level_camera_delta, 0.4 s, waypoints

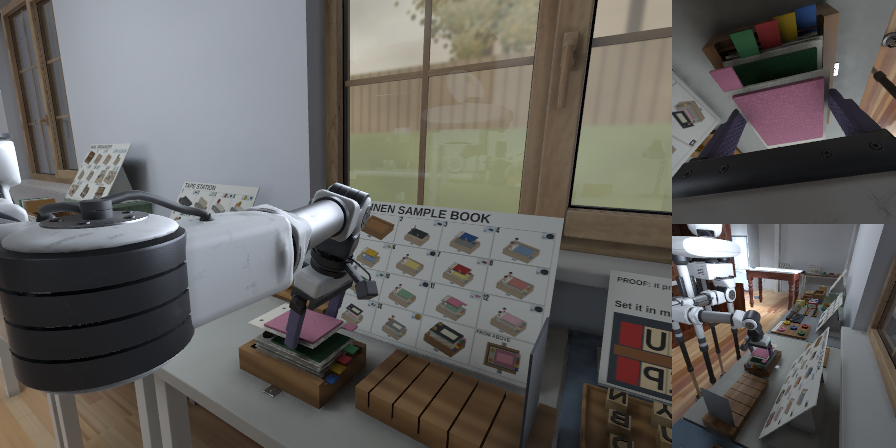R -42 303 570, -25 95 18, -57 1 -82, 100. Base. Camera 392, 0 21 98, 100 1 0

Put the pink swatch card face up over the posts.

R510501494501500500496 B500500500
